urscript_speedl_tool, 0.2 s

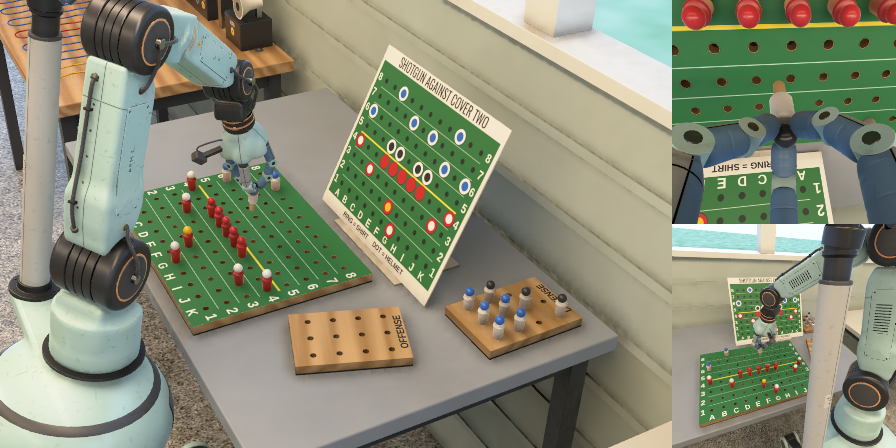R -152 956 1604, 12 97 19, 4 -20 98, 9, tips 0 -12 145, 12 6 146, -11 7 145. Base. Camera 1092, 0 55 84, 100 -1 0

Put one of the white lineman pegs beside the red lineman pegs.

speedl(in_tool([0.131, 0.134, 0.025, 0.00, 0.00, 0.00]), a=5)
rq_move(216)
set_thumb([0.000, 0.000, 0.000])
set_index([0.000, 0.000, 0.000])
set_middle([0.000, 0.000, 0.000])
set_base([0.000, 0.000, 0.00])
